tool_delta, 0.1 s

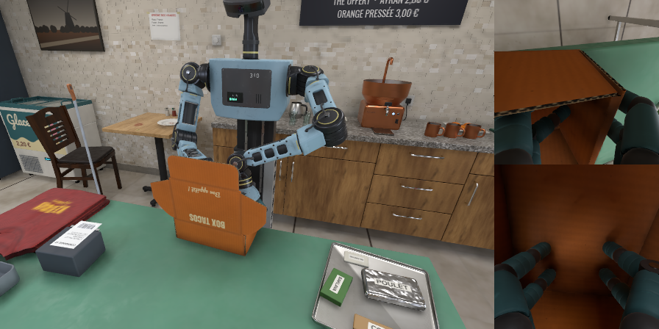R -137 567 729, 0 100 0, -20 0 -98, 58, tips 18 -37 131, 19 37 131, -19 36 131, -19 -34 131. L 28 542 708, 23 94 -26, 92 -29 -26, 22, tips 18 21 129, 19 -17 129, -19 -15 128, -19 21 130. Base. Camera 1364, 1 41 91, 100 -2 0

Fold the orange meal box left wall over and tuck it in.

R499499507500500500501t500498501i500500501m500501501r500497501 L499504502505500500480t500492498i500514495m500516494r500481493 B500500500
